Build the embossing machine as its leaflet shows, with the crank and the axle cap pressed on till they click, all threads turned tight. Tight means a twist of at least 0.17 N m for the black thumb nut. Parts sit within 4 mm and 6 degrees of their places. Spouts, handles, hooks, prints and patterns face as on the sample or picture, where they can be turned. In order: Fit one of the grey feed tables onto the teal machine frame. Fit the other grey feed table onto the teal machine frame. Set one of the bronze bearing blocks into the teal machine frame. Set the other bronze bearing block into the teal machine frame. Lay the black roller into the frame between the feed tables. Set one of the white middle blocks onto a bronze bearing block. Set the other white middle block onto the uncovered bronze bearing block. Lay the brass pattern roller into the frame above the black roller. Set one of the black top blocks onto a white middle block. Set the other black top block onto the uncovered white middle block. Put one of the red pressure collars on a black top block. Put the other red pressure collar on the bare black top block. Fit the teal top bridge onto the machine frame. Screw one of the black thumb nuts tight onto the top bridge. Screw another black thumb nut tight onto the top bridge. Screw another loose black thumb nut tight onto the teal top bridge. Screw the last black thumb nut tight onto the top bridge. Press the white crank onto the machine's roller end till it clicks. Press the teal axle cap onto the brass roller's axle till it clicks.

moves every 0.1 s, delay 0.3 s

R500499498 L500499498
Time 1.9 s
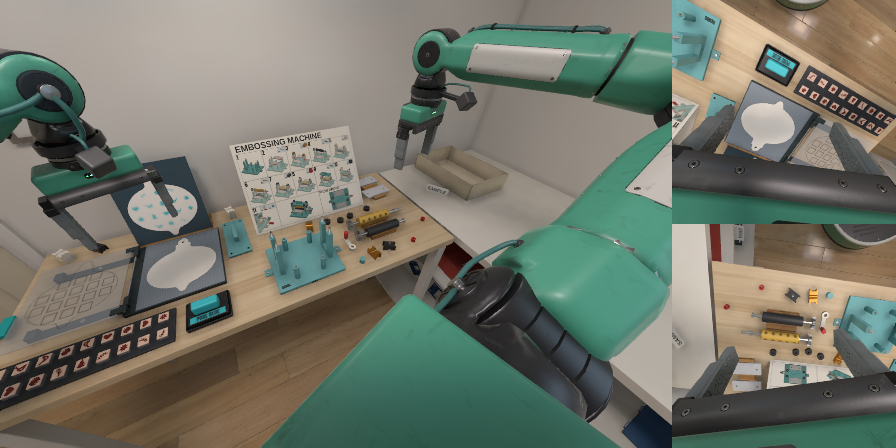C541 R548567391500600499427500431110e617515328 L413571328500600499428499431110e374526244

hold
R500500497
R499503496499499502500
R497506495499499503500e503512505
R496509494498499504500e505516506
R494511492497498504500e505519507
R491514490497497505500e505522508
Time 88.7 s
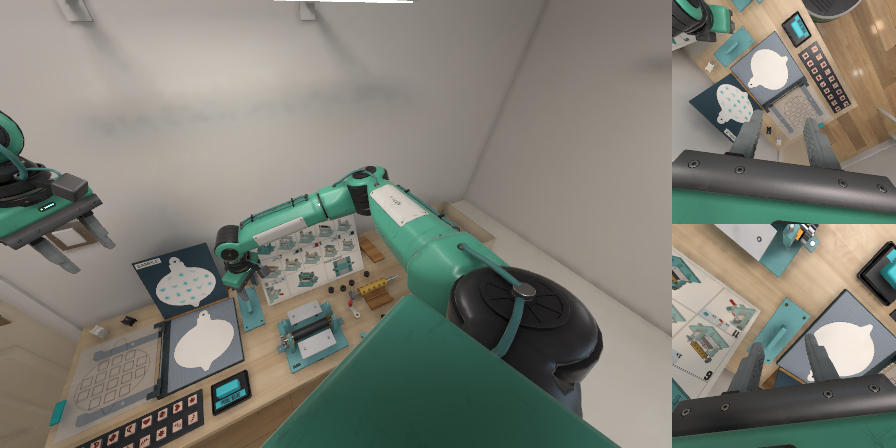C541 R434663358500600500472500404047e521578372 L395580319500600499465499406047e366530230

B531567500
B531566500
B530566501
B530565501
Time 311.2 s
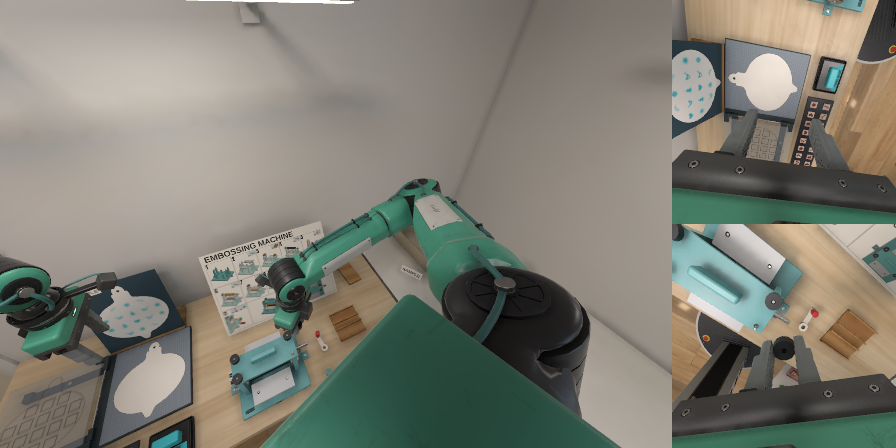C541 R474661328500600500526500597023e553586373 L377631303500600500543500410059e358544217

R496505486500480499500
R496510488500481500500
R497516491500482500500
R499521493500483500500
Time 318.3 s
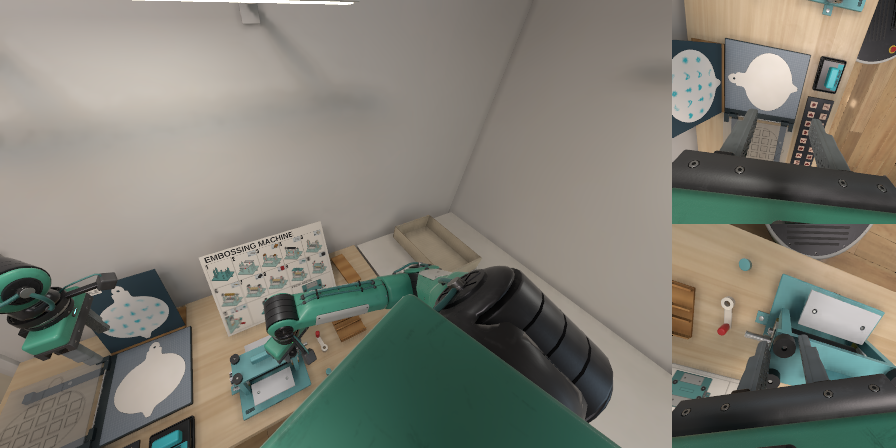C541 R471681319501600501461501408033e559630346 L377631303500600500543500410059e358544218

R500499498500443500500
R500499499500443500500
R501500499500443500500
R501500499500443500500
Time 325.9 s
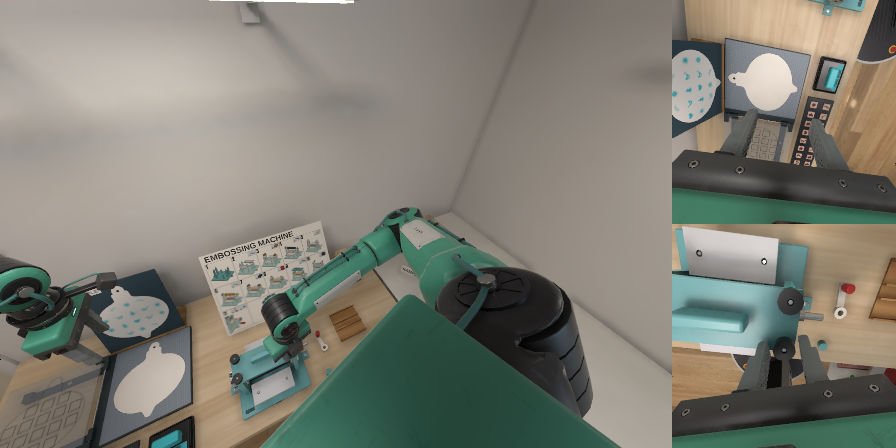C541 R471680319501600500574499568033e547604366 L377631303500600500543500410059e358544217

hold
R500499499500504500500
R500499499500523500500
R500499499500544500500
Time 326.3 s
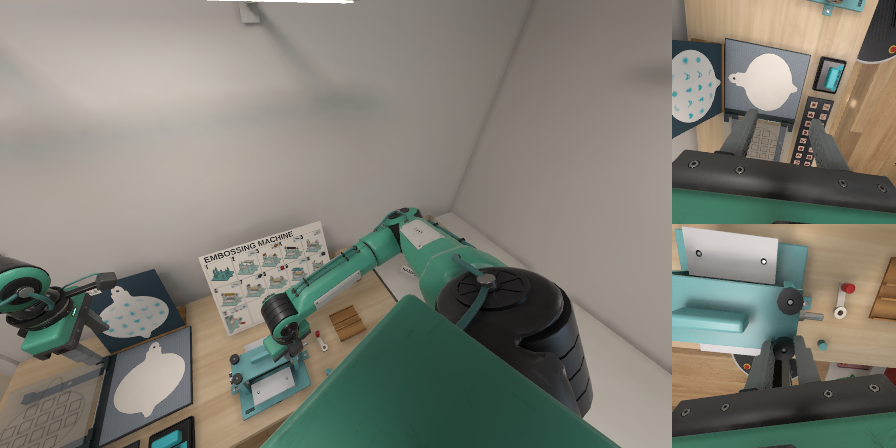C541 R471680319501600500574499567023e547604366 L377631303500600500543500410059e358544217

R500499499500555500500
R500499499500557500500
R500499499500557501500
R499499500500557501500
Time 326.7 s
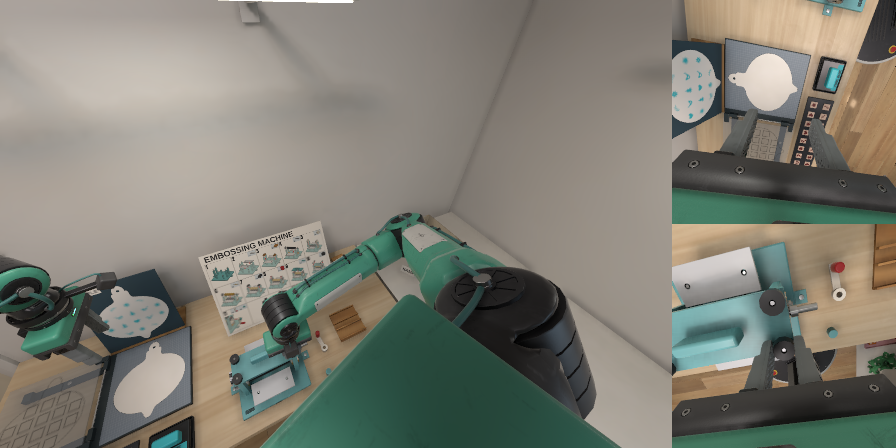C541 R471680319501600500598499520023e550609363 L377631303500600500543500410059e358544217

R499499500500558501500e507515489
R499499500500558501500
R499499500500558501500
R499499500500558501500
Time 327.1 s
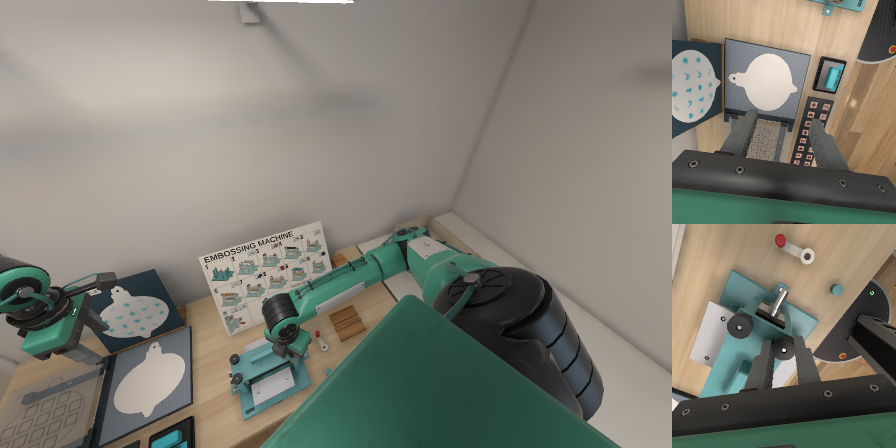C541 R471680319502600500581499441023e553616359 L377630303500600500543500410059e358544217

R499499501500558501500
R499498501500558501500
R499498501500557501500
R498498502500558502500
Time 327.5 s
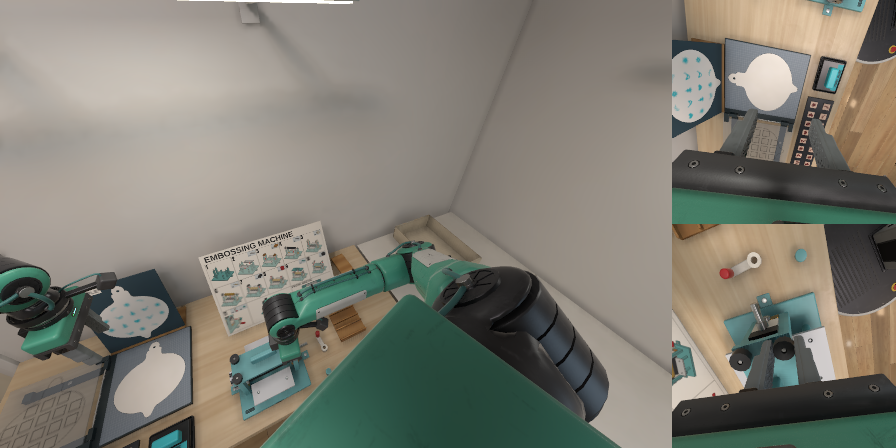C541 R471680319502600500500500400023e556624352 L377631303500600500543500410059e358544218

R498498502500558502500e505519479
R499498502501558502500
R499498503501557502500
R499498503501558502500
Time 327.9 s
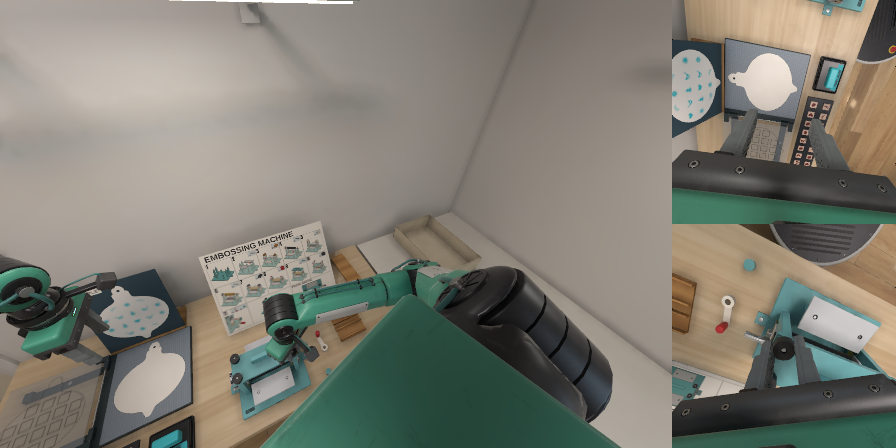C541 R471681319502600500433501426023e559633343 L377631303500600500543500410059e358544218

R499498503501557502500
R499498504501557501500e499520468
R499498504501558502500e497519466
R500498504501555502500e496518465
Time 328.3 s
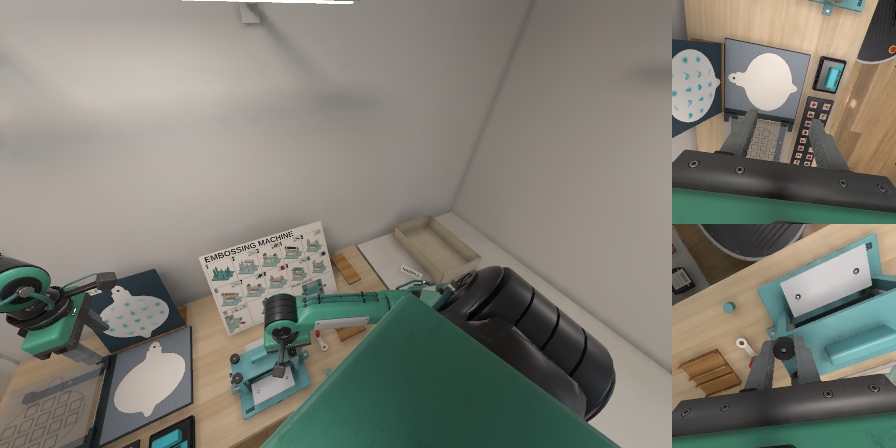C541 R471681319502600499400502500023e560642330 L377630303500600500543500410059e358544218

R500498504501535501500
hold
hold
hold
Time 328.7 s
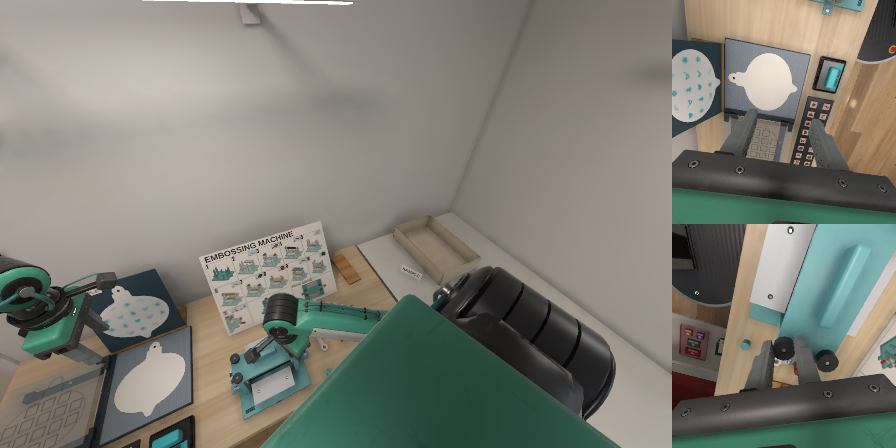C540 R471681319502600499424502564023e560649317 L377631304500600500543500410059e358544218

R500498504501500501510
hold
hold
hold
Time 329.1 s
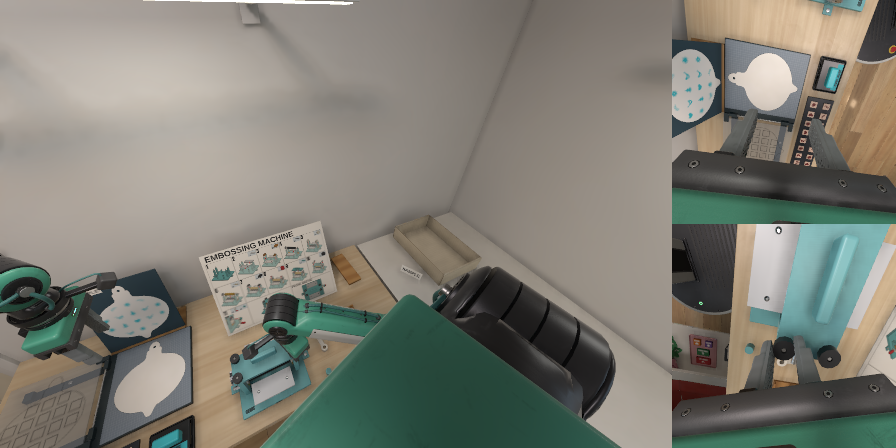C541 R471680319501600499425501566033e560650317 L377631304500600500543500410059e358544218

R501499498501487500500
R500499498501466500500
R500499499501450500500
R501499500500445499500
